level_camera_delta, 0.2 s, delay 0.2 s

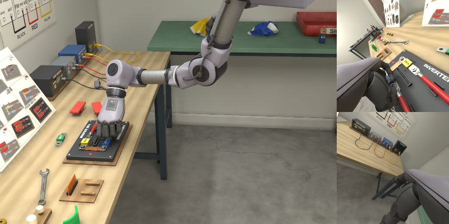R 223 521 1795, 0 100 0, -86 0 50, 96, tips 15 -12 123, 26 105 124, 5 106 125, -16 106 122, -40 102 103. L -217 670 1126, -1 100 1, 25 -1 97, 4, tips 15 -33 108, 22 -60 109, 5 -44 74, -11 -40 66, -27 -38 59. Base. Camera 704, -1 46 89, 100 3 0

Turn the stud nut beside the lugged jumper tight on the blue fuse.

R500500500500500500500 L502502503499402498499t500500500i500499501m500500500r500500500l500500500 B500500500
